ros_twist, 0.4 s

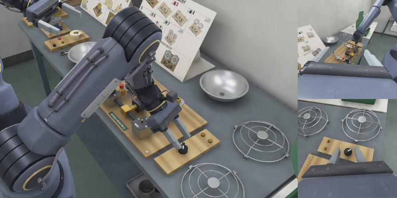R 493 -222 48, 24 -65 -72, -94 -35 0, 45. L 367 237 296, 48 -84 -26, -87 -48 -7, 110. Base. Camera 39 -691 765, 44 62 -65, 81 -58 -1

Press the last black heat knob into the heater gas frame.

right_twist: {linear: {x: 0.002, y: -0.008, z: -0.034}, angular: {x: 0.00, y: 0.00, z: 0.00}}
right_gripper: {position: 0.045}
left_twist: {linear: {x: 0.000, y: 0.000, z: 0.000}, angular: {x: 0.00, y: 0.00, z: 0.00}}
left_gripper: {position: 0.110}
cmd_vel: {linear: {x: 0.000, y: 0.000}, angular: {z: 0.000}}
